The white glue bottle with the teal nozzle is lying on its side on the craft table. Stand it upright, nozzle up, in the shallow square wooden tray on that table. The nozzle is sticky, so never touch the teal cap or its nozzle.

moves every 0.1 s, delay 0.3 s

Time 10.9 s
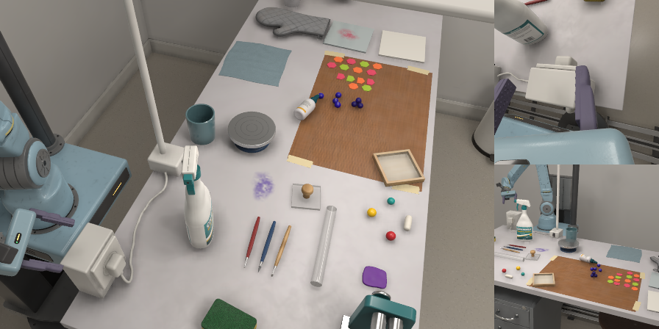C550 R423665333584554506496517402072e373581389

hold
B500502499
B500508495
B500517489
B500526484
B500534480
B499542475
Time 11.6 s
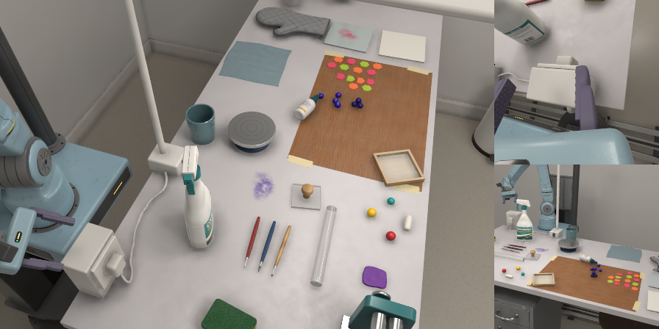C550 R422665334584554505495517402072e373581390

B498549471
B497554467
B495559465
B493564461
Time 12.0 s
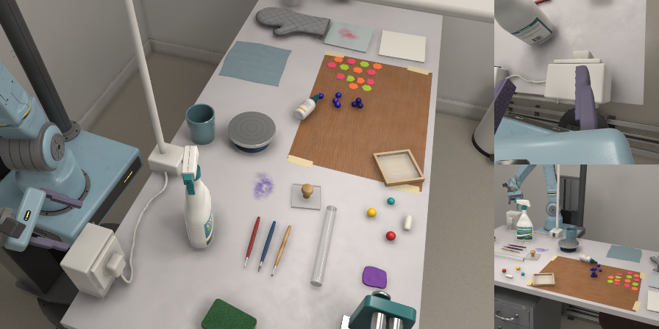C550 R422665345584554499488517402072e376581402

B490567460
B488568460
B487570459
B485567459
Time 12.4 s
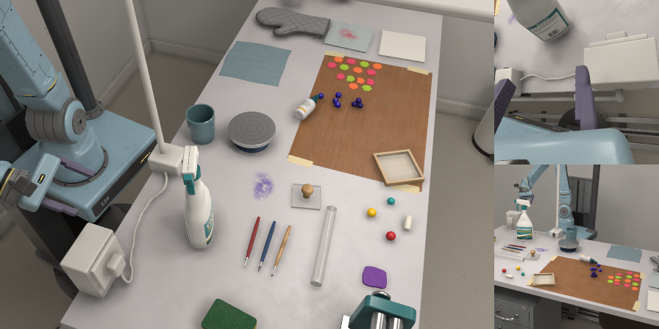C550 R422665365584554490477517404072e382581425

B482565460
B481561462
B481558464
B481551468
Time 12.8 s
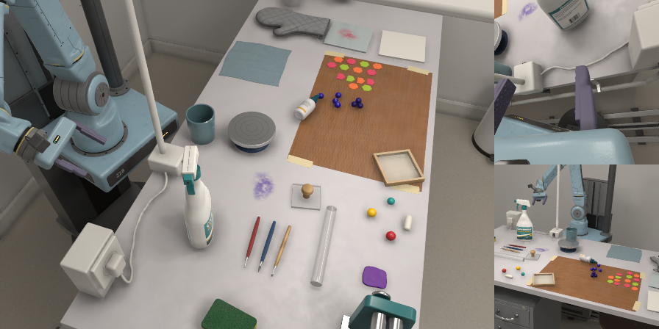C550 R421665385582554481467517407072e389581453

B481547470
B484539475
B486532479
B489524484
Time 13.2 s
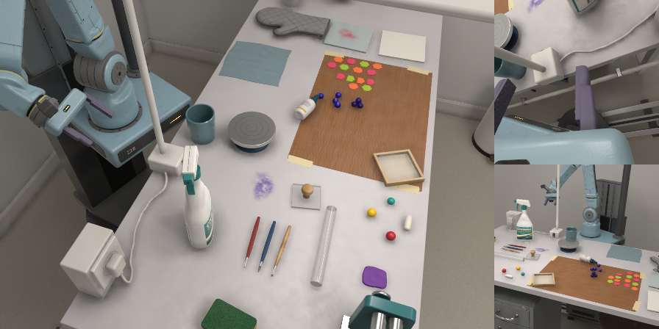C550 R418665409579554471456517412072e395581477

B492516489
B495508494
hold
hold
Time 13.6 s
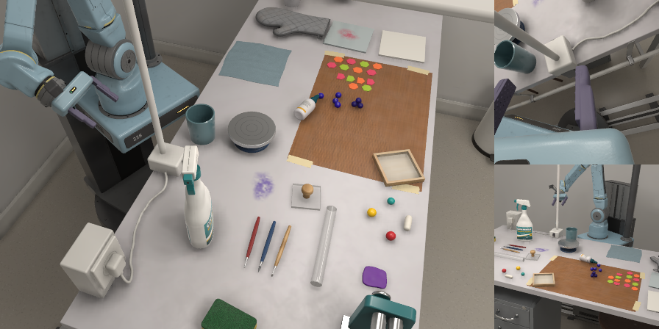C550 R418665421577554466451517414072e399581492

B500501500
B499503498
B498504497
B497505497
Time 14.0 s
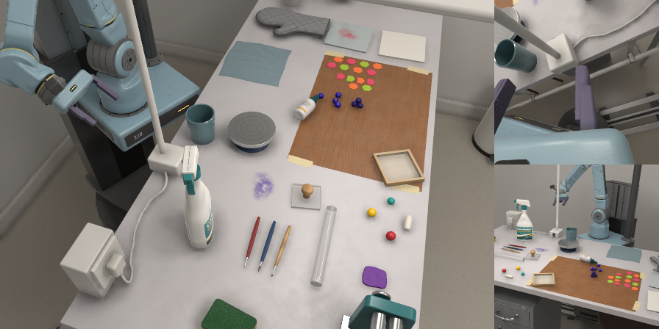C550 R417665422577554466450517415072e399581494

B497505497
B497506497
B497506496
B497506495
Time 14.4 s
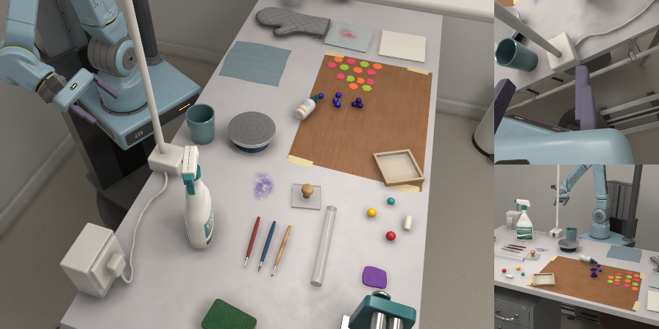C550 R417665423577554465450517415072e399581496

B496507495
B496508495
B496508495
B495508494
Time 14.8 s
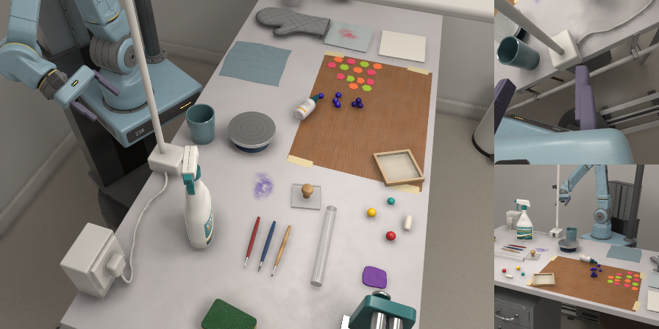C550 R417665426576554464449517416072e400581498

B495509494
B495509494
B495509494
B495509493
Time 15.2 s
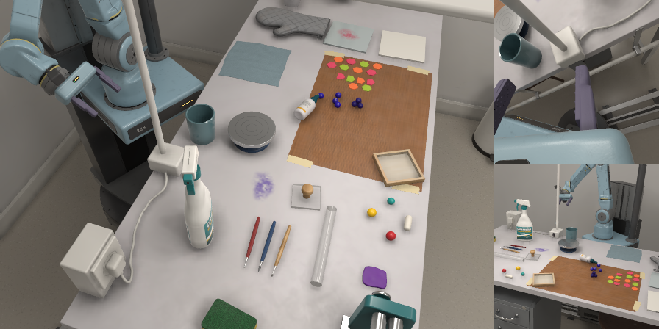C550 R416665429576554463447517417072e401581502

B494509493
B495509494
B495509494
B494509494
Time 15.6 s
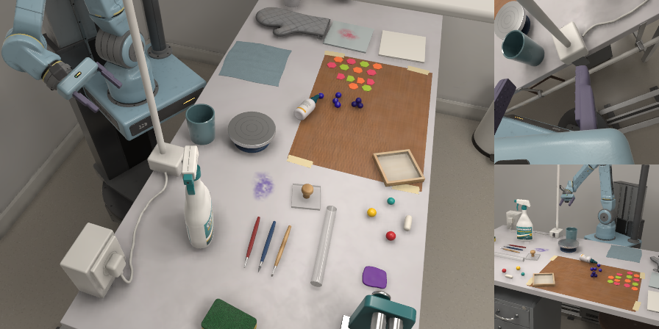C550 R416665433575554462446517418072e402581506

B495509494
B496508494
B495507495
B495507495
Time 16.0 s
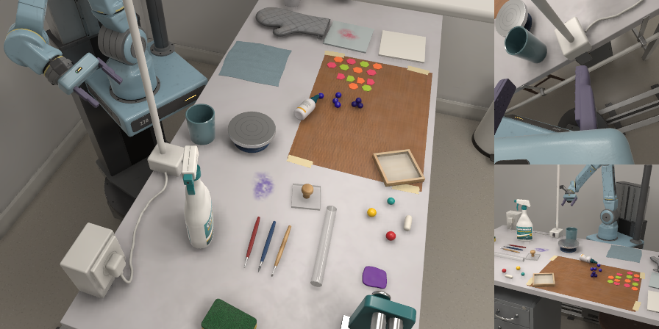C550 R415665438574554460444517419072e403581510

B496507495
B496506495
B497505496
B497505497
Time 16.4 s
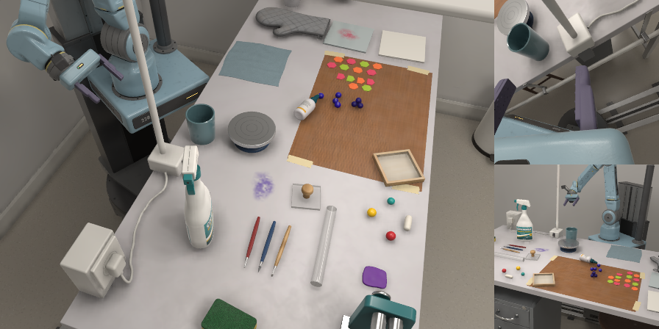C550 R415665441574554459443517420072e404581514

B497504497
B498504497
B498503498
hold
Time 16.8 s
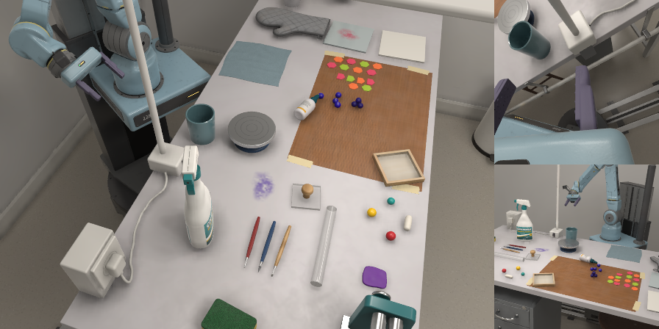C550 R415665443573554458442517420072e404581517

B499501499
hold
hold
hold
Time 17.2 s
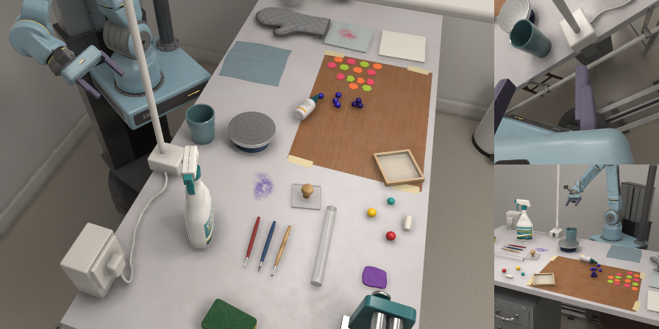C550 R415665444573554458442517421072e404581518

hold
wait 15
B500500504
B500501512
B500501522
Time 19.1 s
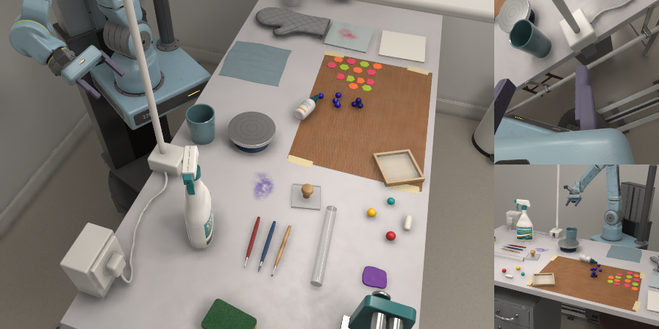C550 R415665444573554458441517421072e404581518

B499501532
B499502540
B499502548
B498502556
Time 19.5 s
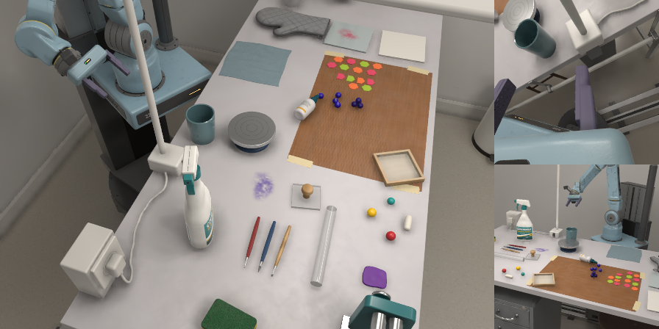C550 R419665445575554461445517418072e406581519

B499503563
B499504569
B498504573
B499504576
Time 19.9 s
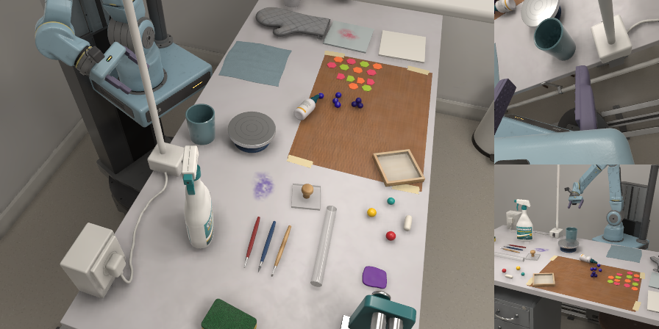C550 R434665450580554473458517411072e409581520

B499504578
B499504581
B500504581
B500504582
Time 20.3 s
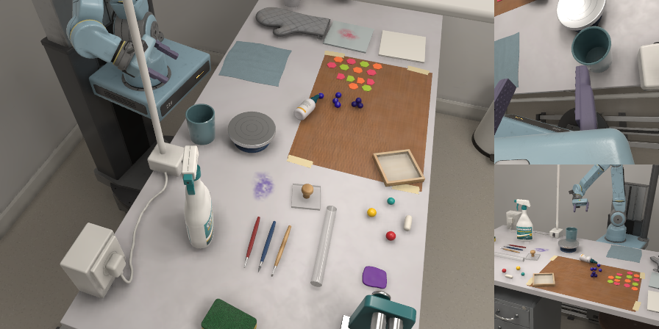C550 R456665461584554492479517404072e415581524

B499504578
B500504576
B501504571
B500503565
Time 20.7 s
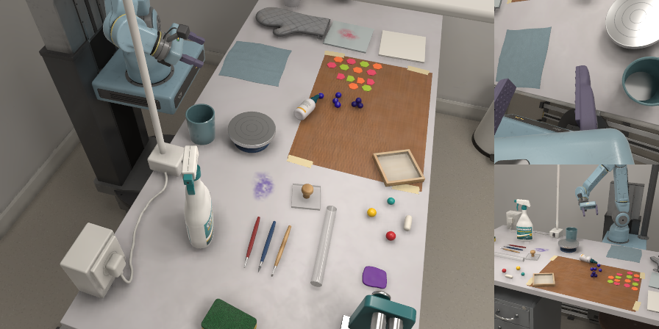C550 R476665478583554512503517402072e421581529

B500503559
B501502553
B501502544
B501502536
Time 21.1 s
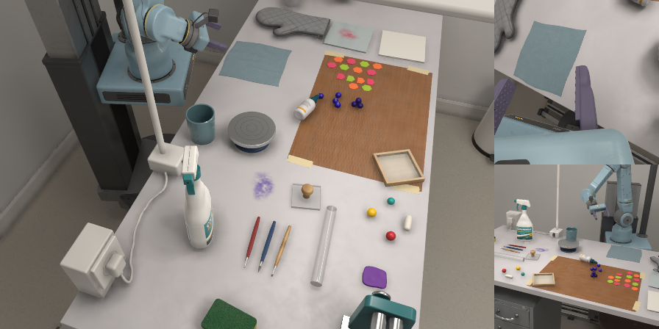C550 R488665494580554527521517404072e426581534

B501501527
B500501517
B500500508
hold
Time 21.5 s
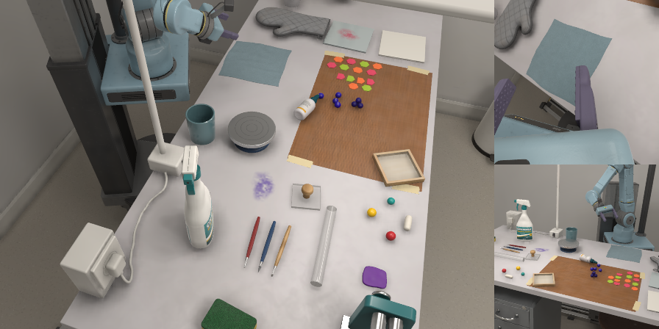C550 R496665508575554539536517408072e428581538

hold
hold
hold
R506501498499500501500
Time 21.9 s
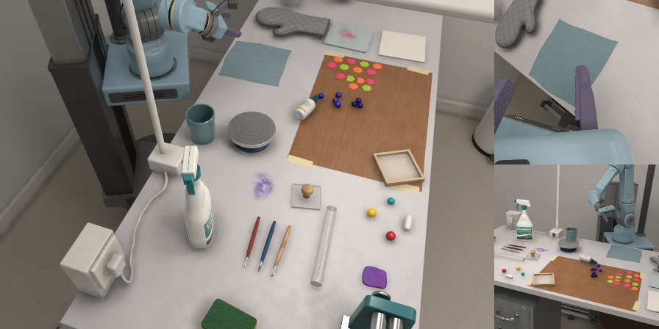C550 R497665510574554541538517409072e429581539

R511502497497500502500
R516504495492501506500
R518505494487501509500
R518505494483501512500
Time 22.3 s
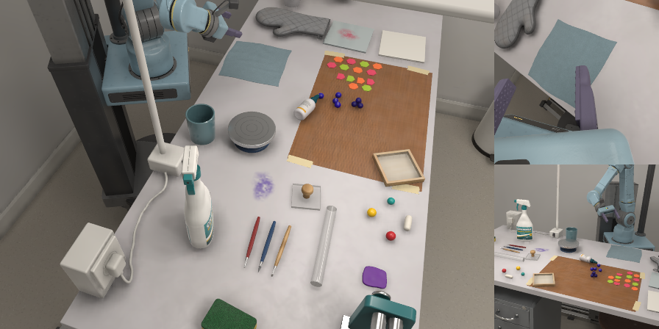C550 R498665509573555540538517409072e429581539

R518506492480502514500
R517505492479501514500
R516505492480501513500
R515505493482500512500
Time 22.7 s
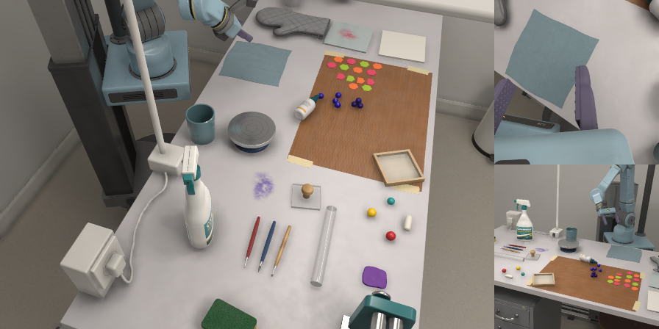C550 R506668506564572526535503406072e430581541

R514504494485500511500
R514504493487500509500
R517505493488499508500
R527508492489496508500
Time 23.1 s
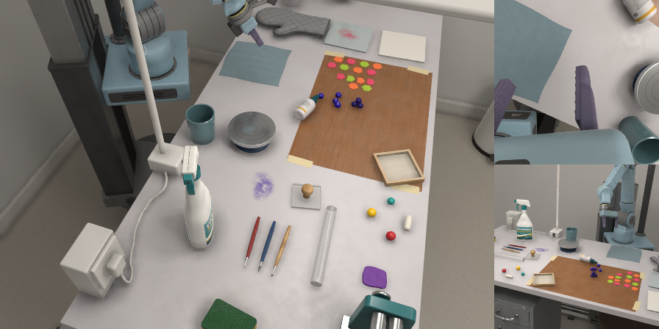C550 R513670504549587503536483408072e432581543

R537511489489493508500
R542514488488491511500
R541514488488491514500
R541515488487492518500
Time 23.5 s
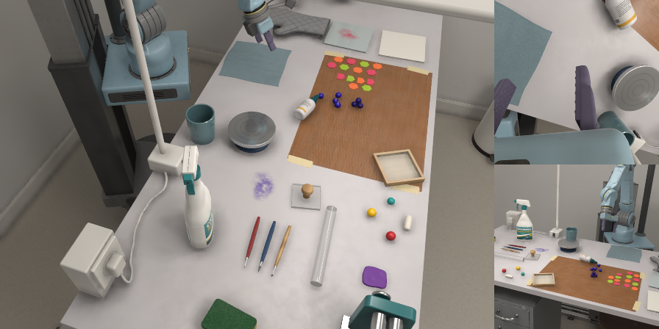C550 R523672500538592489543472414072e440582539

R538517488487492520500
R536517489487492521500
R534516489488492521500e553534498
R531515490491493518500
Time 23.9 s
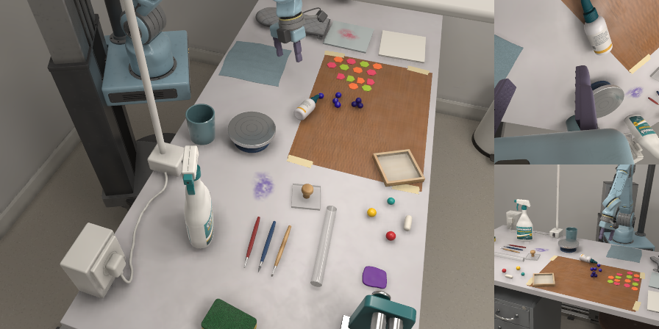C550 R541679495519595476560469426072e461590534

R526515491494495514500
R518511494496496508500
R512508497498498503500
R505503498
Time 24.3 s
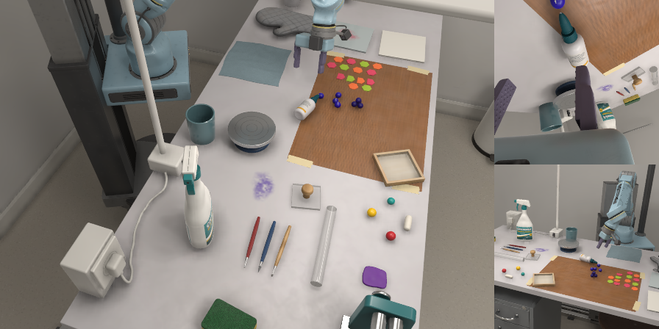C550 R555686491495592462576479438072e484604534

hold
hold
hold
hold
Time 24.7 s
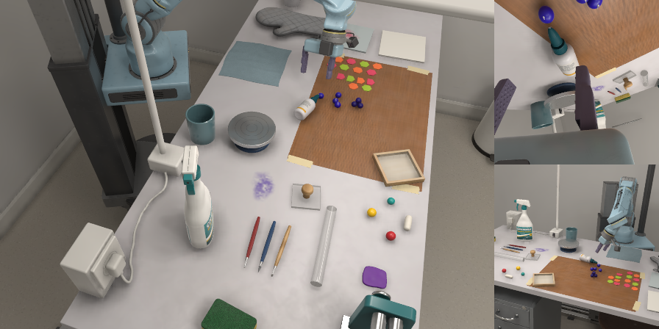C550 R560689489491591460578481441072e492612534

R496503494500500500482
R492508487
R487517478
R484524474
R485527475
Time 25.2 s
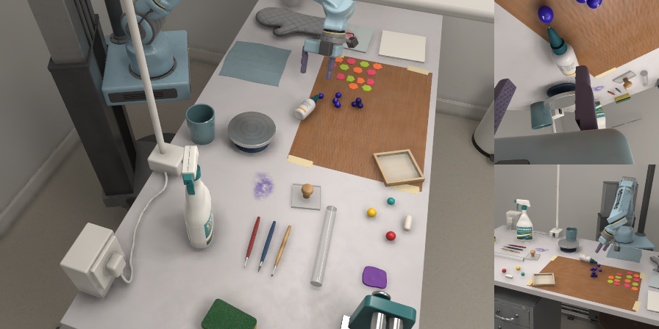C550 R560689489492591460578481441072e492611533

R489527480
R492524487
R493519492500501500492
R496510497
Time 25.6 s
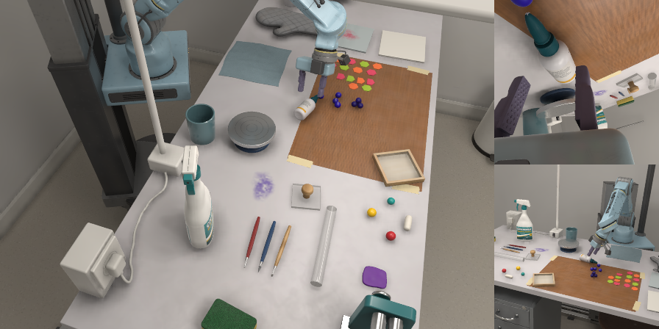C550 R554697479492591459578481441054e492613528

R498506498500500500500
R499503499
hold
hold
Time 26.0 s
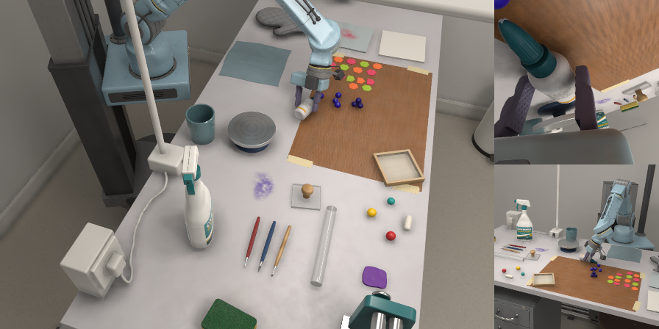C550 R550706474491591460578481440046e493616525

R501499500500500500490
hold
R500500500
hold
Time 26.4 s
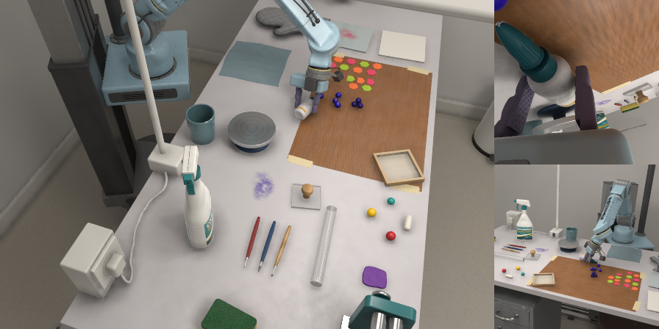C550 R550707474492591460578481440046e493616525

hold
hold
hold
hold
R500500500500500500497
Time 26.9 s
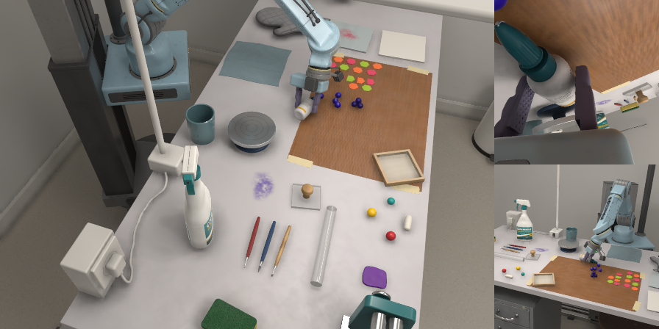C550 R550707474492591460578481440046e493616525

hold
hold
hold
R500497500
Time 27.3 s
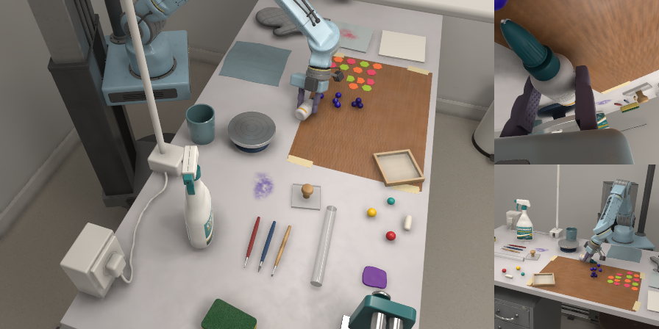C550 R550707474492591460578481440038e493616525

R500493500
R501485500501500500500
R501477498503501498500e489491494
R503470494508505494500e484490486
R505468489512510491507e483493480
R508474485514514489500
